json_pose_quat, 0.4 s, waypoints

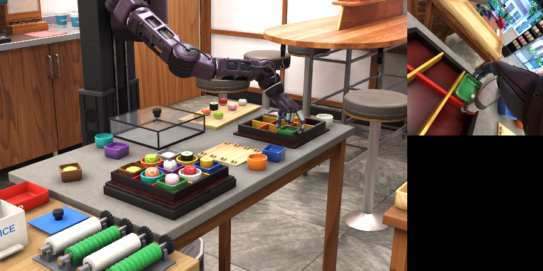R 630 -89 49, 0 0 -100, 97 -25 0, 66, tips 12 -1 104, 21 78 105, 5 78 105, -8 34 50, -18 34 45. Base. Camera 1085 -1774 607, -39 86 -32, 91 41 -1
{"arm": {"position": [0.630, -0.089, 0.049], "rotation": [0.000, 0.790, 0.613, 0.001], "gripper": 0.066, "thumb": [0.012, -0.001, 0.104], "index": [0.021, 0.078, 0.105], "middle": [0.005, 0.078, 0.105], "ring": [-0.008, 0.034, 0.050], "little": [-0.018, 0.034, 0.045]}, "base": [0.000, 0.000, 0.000]}

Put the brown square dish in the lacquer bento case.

{"arm": {"position": [0.629, -0.089, 0.058], "gripper": 0.065, "thumb": [0.013, 0.000, 0.104], "index": [0.021, 0.079, 0.105], "middle": [0.005, 0.079, 0.105], "ring": [-0.008, 0.034, 0.053], "little": [-0.017, 0.033, 0.049]}}
